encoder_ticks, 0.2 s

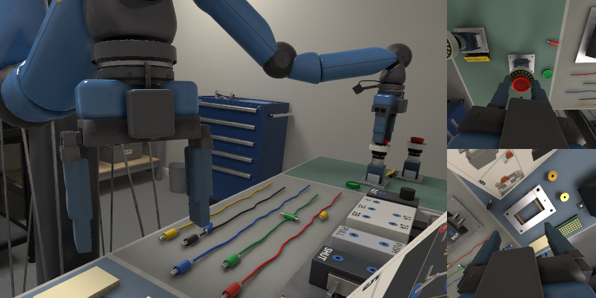R joints 10 11 112 0 -114 17, 496 -289 143, 14 -2 -99, -46 -89 -4, 94. L joints 34 42 60 0 -102 -47, 565 548 138, 0 0 -100, -22 -98 0, 46. Torso joints 772. Base. Camera 701 -483 273, -54 82 -21, 83 56 7
2163,2168,3319,2050,750,2246,94,2440,2527,2730,2047,885,1514,46,772,0,0,2048

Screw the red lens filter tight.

2163,2168,3319,2050,750,2246,94,2440,2528,2728,2048,886,1838,46,772,0,0,2048
